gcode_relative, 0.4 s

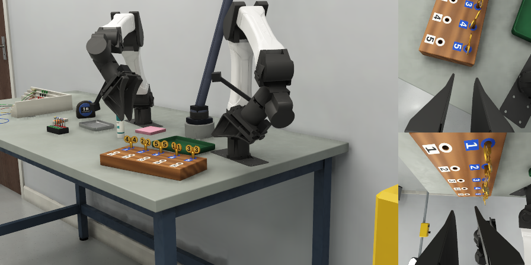R 340 149 130, -14 72 -68, -92 -35 -18, 28. L 200 404 113, 29 -55 -78, -90 -44 -3, 28. Camera 990 1559 429, -52 -82 -22, -84 54 -2

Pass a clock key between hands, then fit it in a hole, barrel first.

M2
